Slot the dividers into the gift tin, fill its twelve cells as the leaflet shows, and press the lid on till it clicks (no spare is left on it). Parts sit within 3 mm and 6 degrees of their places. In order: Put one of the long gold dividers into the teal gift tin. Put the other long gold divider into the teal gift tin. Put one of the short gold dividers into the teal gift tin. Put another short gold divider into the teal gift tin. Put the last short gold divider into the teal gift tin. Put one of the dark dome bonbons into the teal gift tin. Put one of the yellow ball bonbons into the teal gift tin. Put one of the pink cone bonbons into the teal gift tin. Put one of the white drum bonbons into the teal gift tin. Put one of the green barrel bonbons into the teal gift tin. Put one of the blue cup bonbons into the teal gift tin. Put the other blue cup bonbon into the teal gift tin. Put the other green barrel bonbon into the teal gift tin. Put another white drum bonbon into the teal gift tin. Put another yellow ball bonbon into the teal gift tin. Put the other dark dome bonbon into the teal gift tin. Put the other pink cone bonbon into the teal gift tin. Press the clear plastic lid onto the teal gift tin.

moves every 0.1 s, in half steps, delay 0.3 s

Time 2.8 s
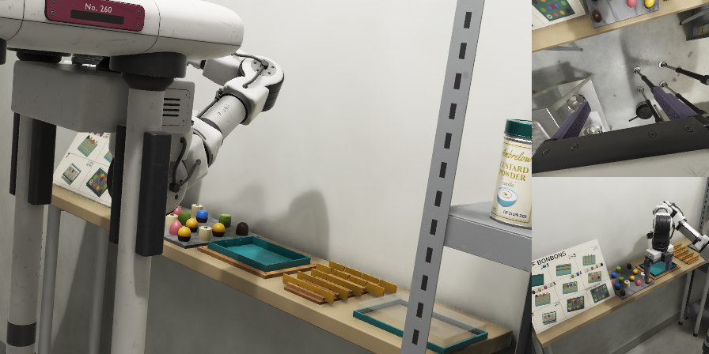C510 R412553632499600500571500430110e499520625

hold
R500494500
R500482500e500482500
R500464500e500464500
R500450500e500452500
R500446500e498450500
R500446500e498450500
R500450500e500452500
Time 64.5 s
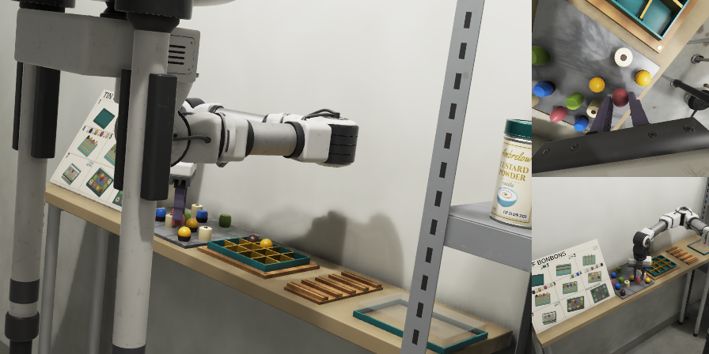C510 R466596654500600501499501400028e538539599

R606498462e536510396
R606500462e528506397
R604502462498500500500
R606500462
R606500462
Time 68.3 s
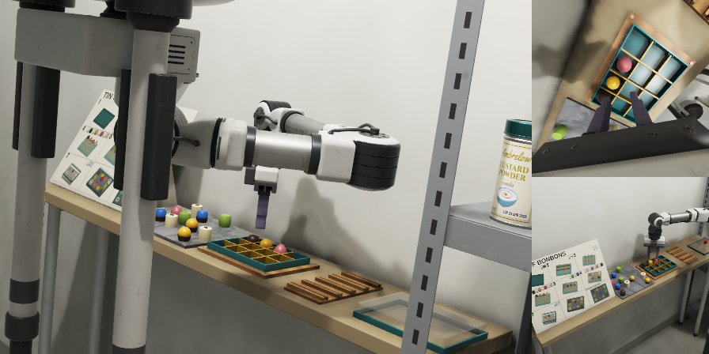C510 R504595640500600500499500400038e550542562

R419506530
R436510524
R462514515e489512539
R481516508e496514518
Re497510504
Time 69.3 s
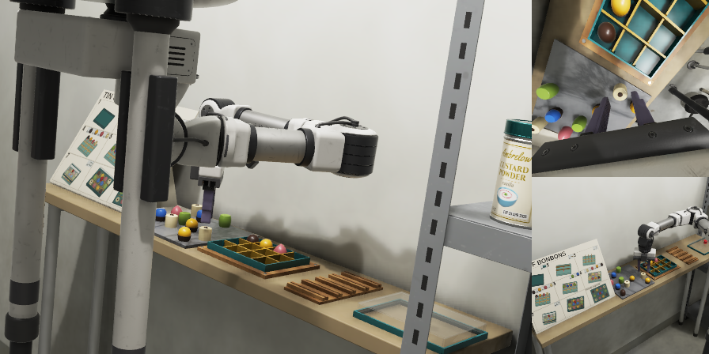C510 R480598649500600500499500400038e545542586

R500524500
R500524500
R500520500
R500514500
hold
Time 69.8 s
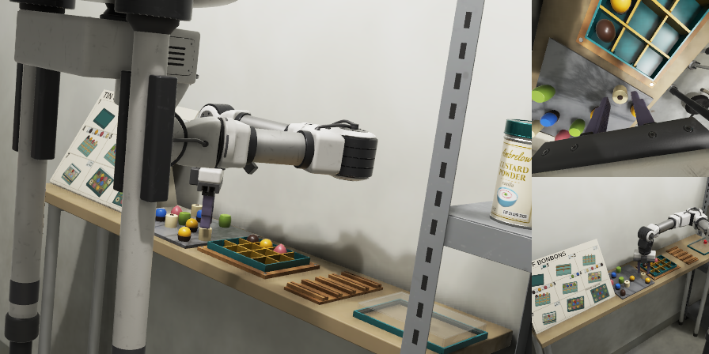C510 R480602649500600500499500400038e545544586

R500502500
hold
R500500500500500500485
hold
hold
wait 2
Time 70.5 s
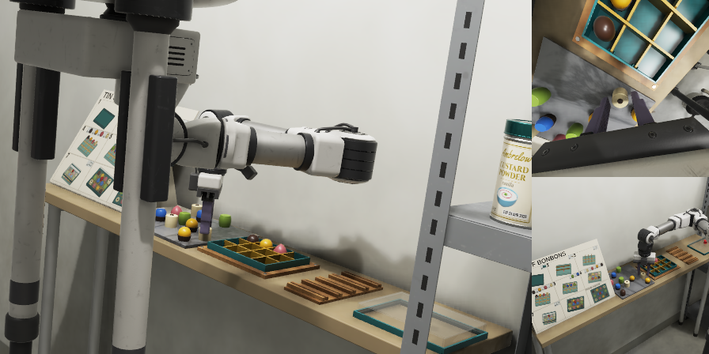C510 R480604649500600500499500400038e545545585

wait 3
R500486500
R502468500
R515442494
R532430484
R565446470e519478432
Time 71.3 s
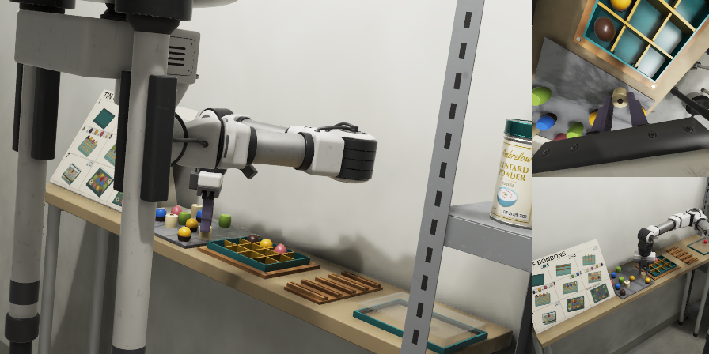C510 R480601649500600500499500400026e545544585

R590476458e523498404
R606496450e521510388
R608500448e513506389
R608500450500500498500e506508392
R608500450
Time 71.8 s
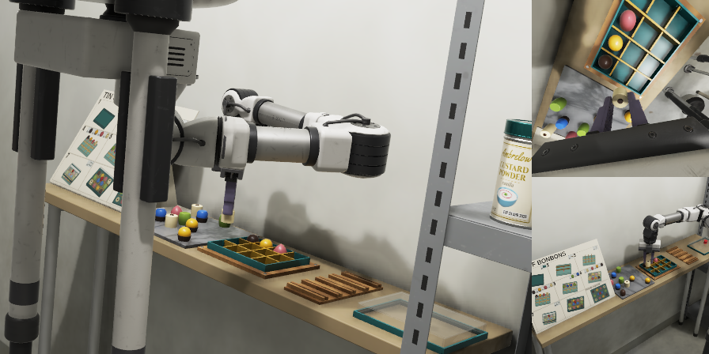C510 R497591641499600500499500400026e549540567

R604502449
R597506453
R573522465
R547538478
R521540491
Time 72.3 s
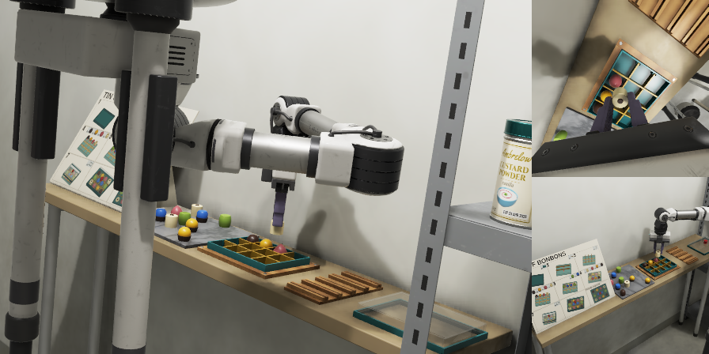C510 R523591629500600501499501400026e549542542

R506530497
R500516500
hold
hold
hold
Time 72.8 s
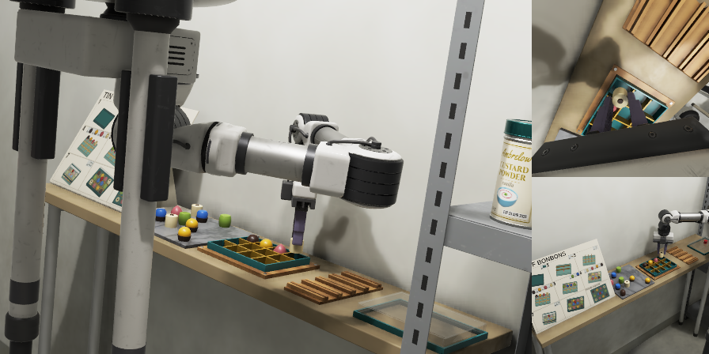C510 R529599626500600500499500400026e548546537

R500508500
R502518500
R502524500
R500524500
R498520500
R500514500500500500510
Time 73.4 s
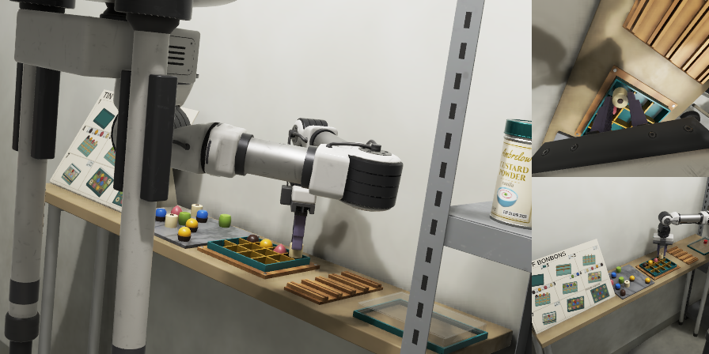C510 R530602626500600500499500400026e548547537

R500506500500500500506
R500502500
hold
hold
hold
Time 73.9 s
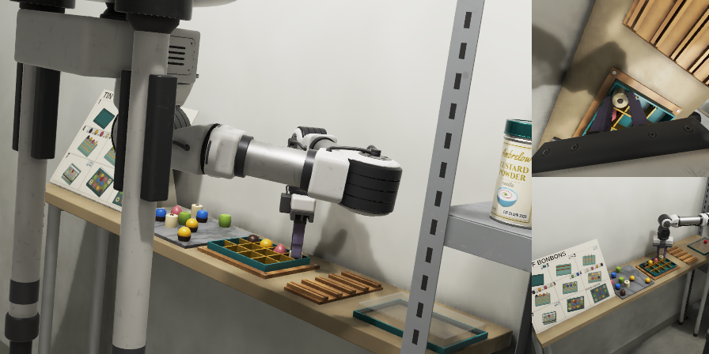C510 R530605626500600500499500400032e548548537

R500486500
R498470502e501490506
R482452514500496500500e505484521
R464448529500494500507
R439462550500492500500
R421486564500490500500
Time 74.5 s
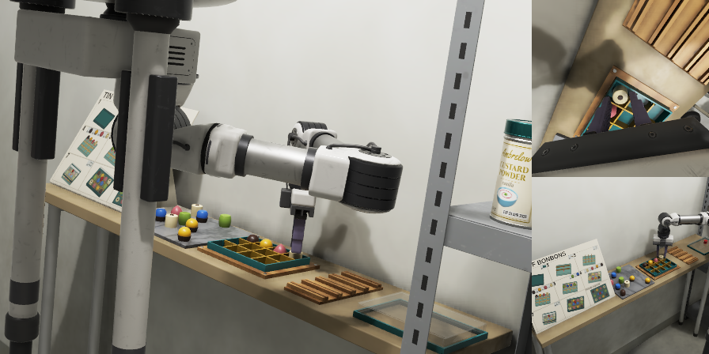C510 R528600626500600500500500400032e548547538

R412498573500490500500
R410500573500490500500
R410500573500490500500
R410500573500488502500e485502611
R412500573500490502500e477502612
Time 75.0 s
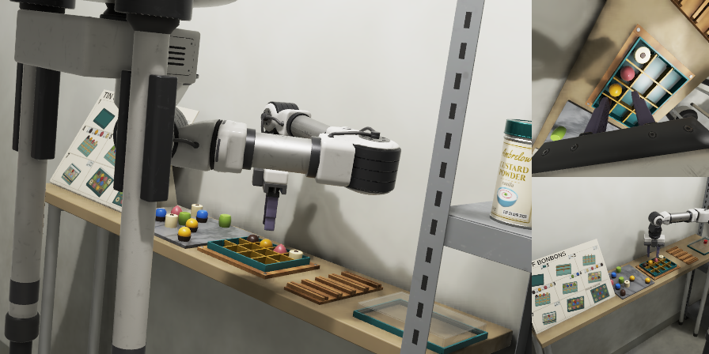C510 R510595642500600500508500400039e550543561

R410500573500490500500
R410500573502490500500
R410500573502490500500
R414500571502490500500
R418502568500490500500
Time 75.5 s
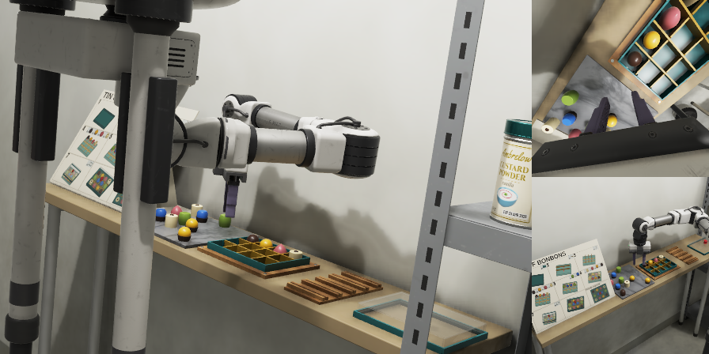C510 R487595660500600500517500401039e543542590

R430506557500492500500e451506576
R444510543500494500500e458510557
R466514526502496500500
R484516514
R495510505
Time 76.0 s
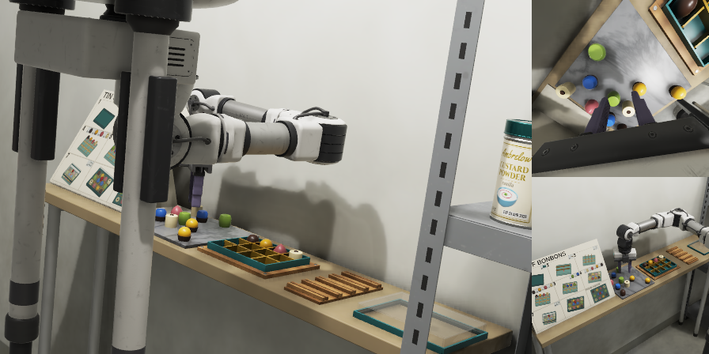C510 R468596676500600499524499403039e531542611

R498504502
hold
hold
hold
R500508500
R500516500
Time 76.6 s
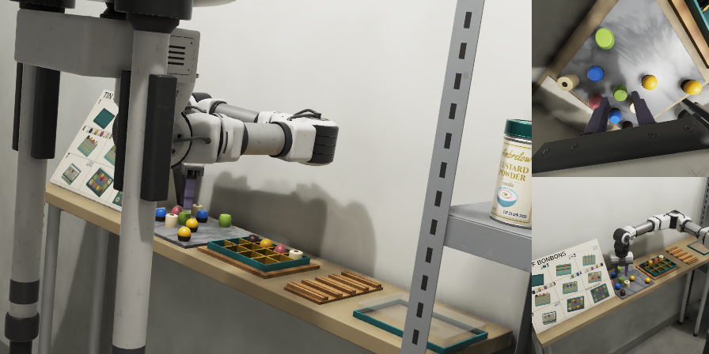C510 R466598677500600500525500403039e529543613

R500524500
R500526500
R498522498
R498514500
R500506500
hold
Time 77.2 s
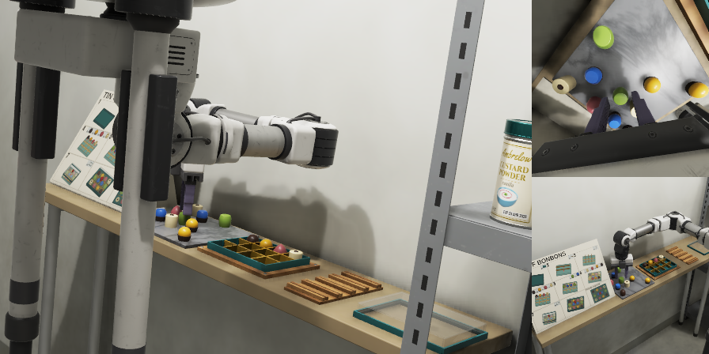C510 R466603677500600500525500403039e529546613

hold
R500500500500500500485
hold
hold
hold
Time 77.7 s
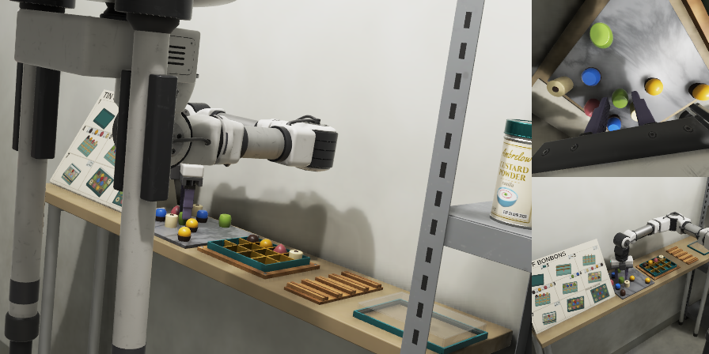C510 R466604677500600500525500403039e529546613

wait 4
R500486500
R502470498
R507444493500502500500
R519430480500504500500
R542444455500510500500
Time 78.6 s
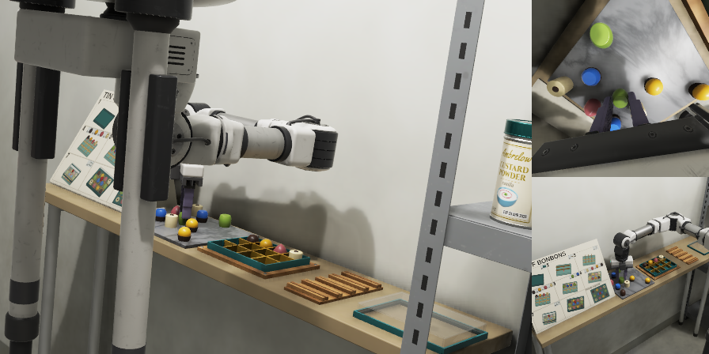C510 R466602677500600500525500403028e529545613

R564472432500514500500
R575494419498516500500
R578498418498516500500e554510400
R576500417498516500500
R575500419500516500500
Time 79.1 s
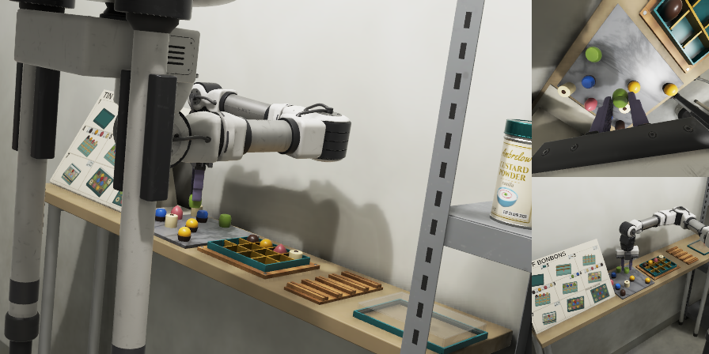C510 R475591667500600501518501402028e539539599

R575502421500514500500
R568508426498514500500
R550524446498512500500
R529540468498508500500
R512540487500504500500
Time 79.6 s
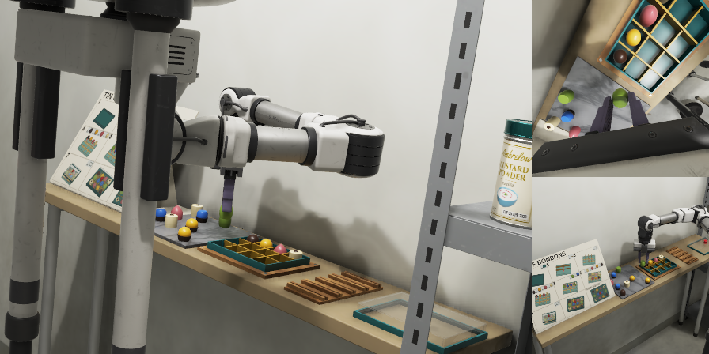C510 R494591647500600501505501400028e548541572

R503528496
R500514500
hold
hold
hold
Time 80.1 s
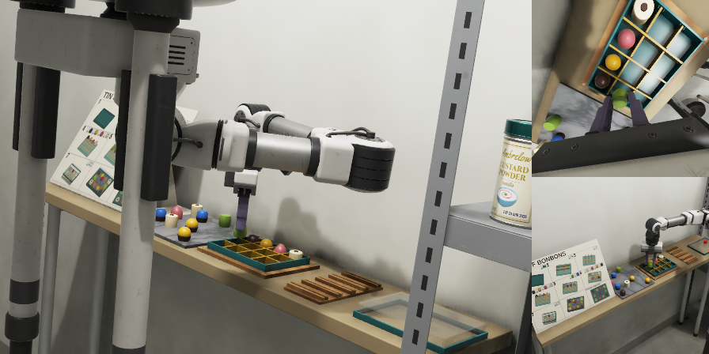C510 R499599641500600500500500400028e549545565

R500508500
R498518500
R498524500e498522502
R498524500e498520502
R498520502
R500514500500500500510
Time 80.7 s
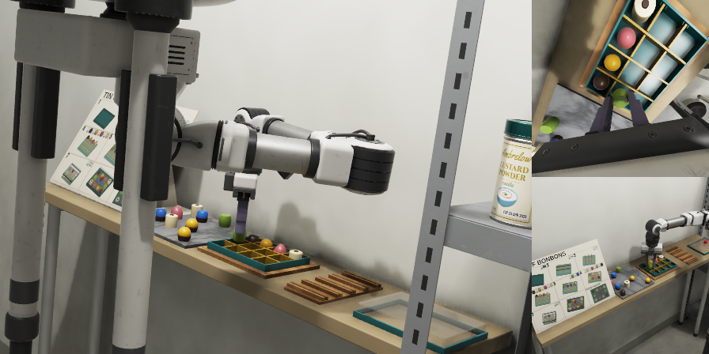C510 R499601641500600500500500400028e549547565

R500506500500500500506
hold
hold
hold
hold
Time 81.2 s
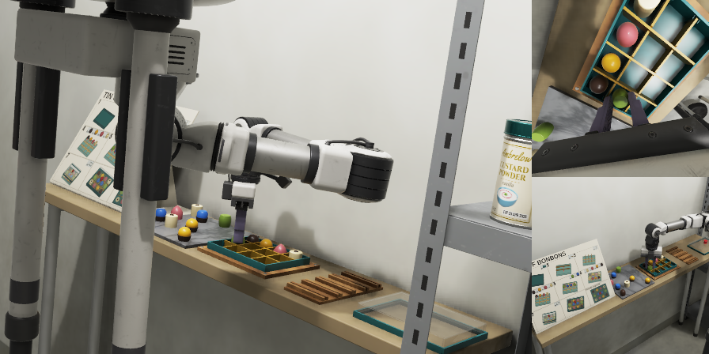C510 R499605641500600500500500400028e549549565

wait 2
R500488500
R499474504
R492454515500494500500
R483446534500488500503
R470460561498484500500
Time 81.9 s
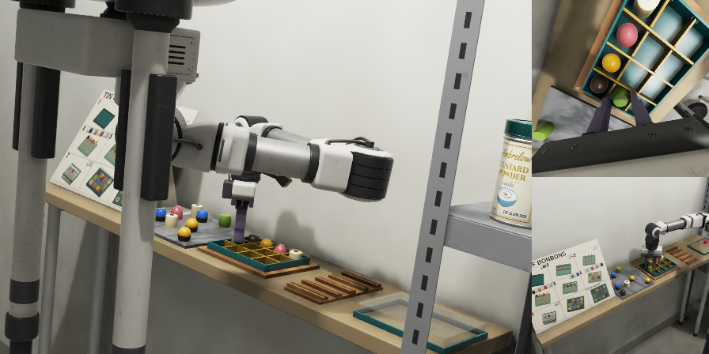C510 R499602641500600500500500400034e549548566

R459484583498480500500
R451498596500478500500
R450502598502478500500
R450500598502478500500
R453500597500478500500e453500597
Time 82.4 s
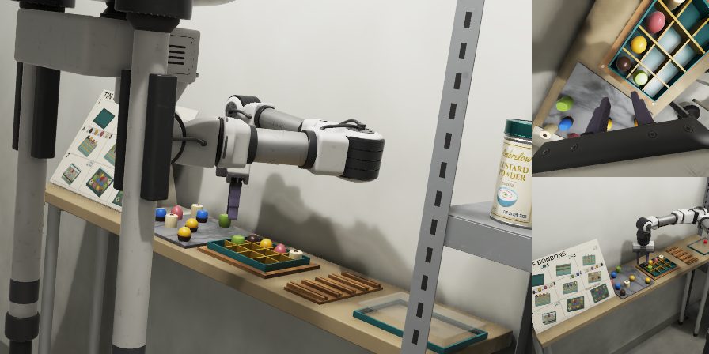C510 R491595657500600499514499401037e545543585

R453500595500480500500e450504586
R456502587502480500500
R464506574502484500500
R472510557502486500500
R483516536
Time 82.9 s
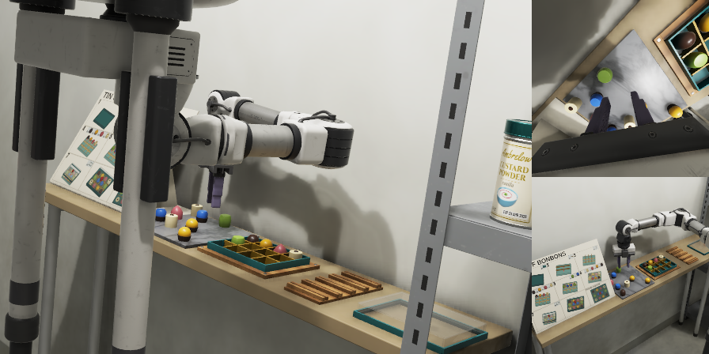C510 R479595680500600499532499405037e533542608

R492516517
R499512504
hold
R500500500500498500500
hold
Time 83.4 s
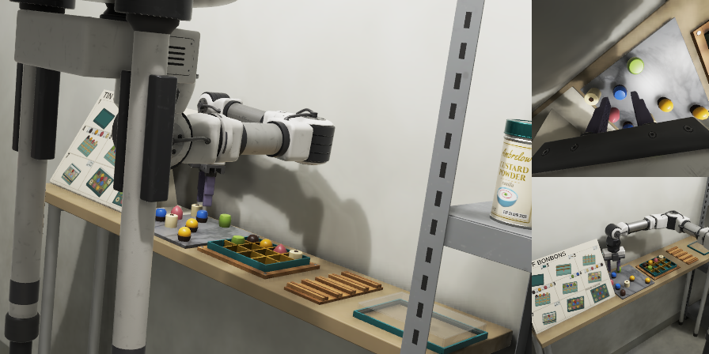C510 R475598689500600500537500407037e527543615

hold
hold
R500508500
R500518500
R498528500
R498528500
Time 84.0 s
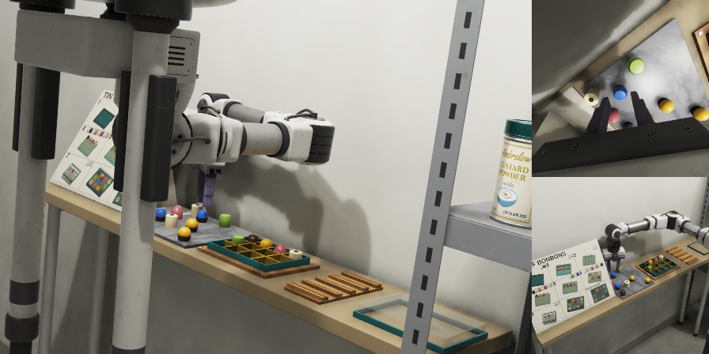C510 R475598689500600500538500408037e527544615

R498524500
R500516500
hold
hold
hold
